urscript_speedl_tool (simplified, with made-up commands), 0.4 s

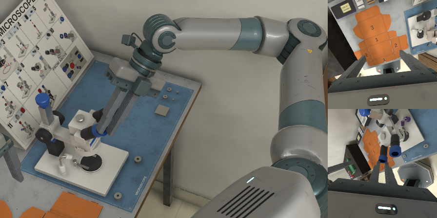R -132 908 702, -50 75 -42, 75 62 23, 18. L -342 876 494, 0 100 0, 55 0 84, 128. Base. Camera 1969, 0 77 64, 100 0 0

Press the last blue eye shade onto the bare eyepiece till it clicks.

right: speedl(in_tool([0.007, 0.001, 0.020, 0.00, 0.00, 0.00]), a=5)
right: rq_move(219)
left: speedl(in_tool([-0.002, 0.000, -0.001, 0.00, 0.00, 0.00]), a=5)
left: rq_move(0)
set_base([-0.001, 0.000, -0.003])
